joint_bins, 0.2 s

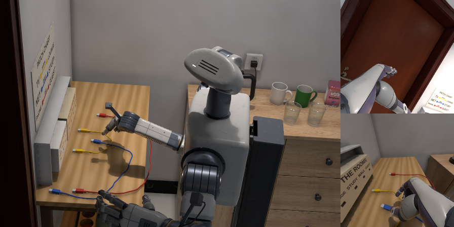R joints -4 20 10 109 -21 -75 108, 497 -484 83, 63 -8 -77, -13 -99 0, 17, tips 15 24 124, 15 69 125, 6 43 74, -10 40 66, -22 39 60. L joints -1 39 92 135 114 -93 61, 249 392 535, 53 -82 -24, -84 -45 -32, 96, tips 15 12 123, 21 -106 124, 4 -106 125, -13 -107 122, -28 -104 102. Torso joints 790. Camera 80 1331 1421, 7 -83 -55, -99 -13 8

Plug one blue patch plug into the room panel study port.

132 124 126 110 120 141 136 46 128 128 128 128 128 128 128 128 128 128 128 128 128 128 128 128 128 128 128 128 128 128 255 128 128 128 128 128 128 128 128 128 128 128 128 128 128 128 128
